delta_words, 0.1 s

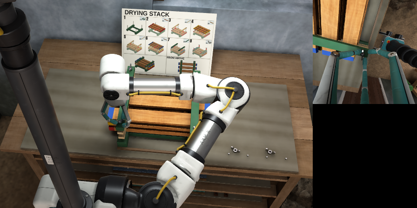R -147 1121 744, 0 100 0, -35 0 -94, 23, tips 0 -19 200, 15 9 199, -16 9 199. Base. Camera 1302, -1 81 59, 100 1 0

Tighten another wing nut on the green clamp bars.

R left 1 down 3 cw 8 open 1t500500500i501500500m499500500 B500500500
